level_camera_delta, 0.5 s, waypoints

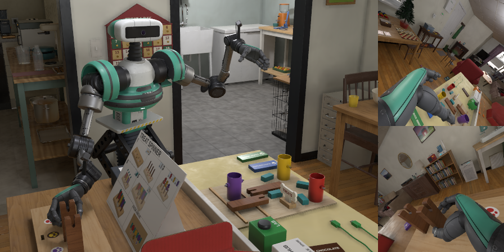R -380 695 1171, 35 37 -86, -93 1 -37, 44, tips 14 17 124, 24 76 126, 6 76 126, -10 43 56, -22 42 51. L 282 358 1915, -13 37 -92, -99 -13 9, 96, tips 15 12 123, 21 -106 124, 4 -106 125, -13 -107 122, -28 -104 102. Base. Camera 1592, 0 32 95, 100 1 0

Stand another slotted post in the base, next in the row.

R513416540509483523528t501487500i500514500m500514500r500498507l501498506 L500500501 B500500500
